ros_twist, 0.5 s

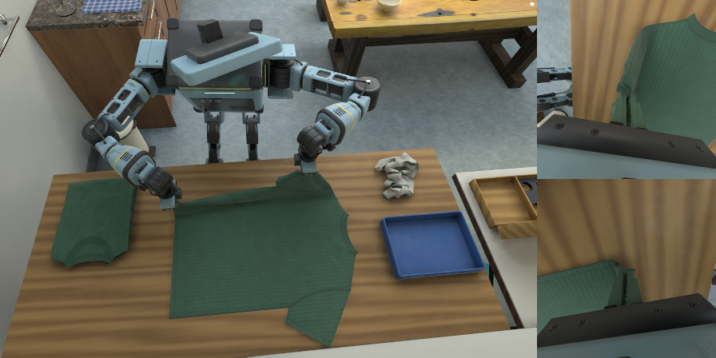R 540 -159 70, -6 0 -100, -99 -11 6, 4. L 444 335 157, -1 0 -100, 100 10 -1, 4. Base. Camera 1046 200 1172, -49 0 -87, -1 100 1

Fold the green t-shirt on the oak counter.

right_twist: {linear: {x: 0.041, y: 0.005, z: 0.010}, angular: {x: -0.01, y: 0.09, z: 0.00}}
right_gripper: {position: 0.000}
left_twist: {linear: {x: 0.124, y: 0.013, z: 0.023}, angular: {x: 0.01, y: 0.00, z: 0.02}}
left_gripper: {position: 0.006}
cmd_vel: {linear: {x: 0.000, y: 0.000}, angular: {z: 0.000}}
